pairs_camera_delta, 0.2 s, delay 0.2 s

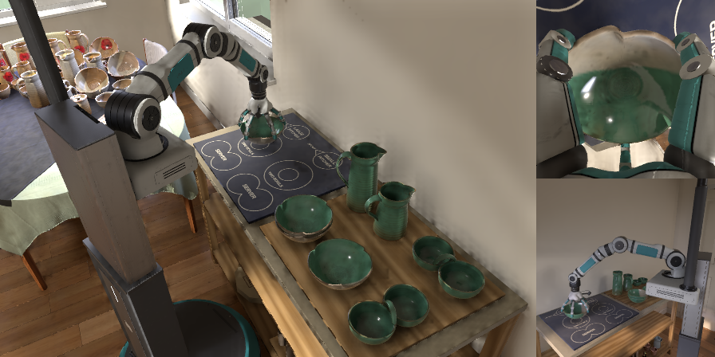R -29 -217 1894, 6 80 60, -55 -48 68, 158, tips 0 -102 139, 94 -31 140, 58 80 140, -59 80 140, -95 -31 140. Base. Camera 1900, -6 -79 -61

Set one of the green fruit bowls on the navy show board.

position x=-4 y=+11 z=+21 rotation rx=+0.5 ry=-0.2 rz=-0.6 thumb thumb_x=-2 thumb_y=+37 thumb_z=+10 index index_x=-43 index_y=+12 index_z=+9 middle middle_x=-27 middle_y=-32 middle_z=+9 ring ring_x=+31 ring_y=-39 ring_z=+9 little little_x=+55 little_y=+7 little_z=+9 | base forward=+0 left=+0 turn_left=+0.0
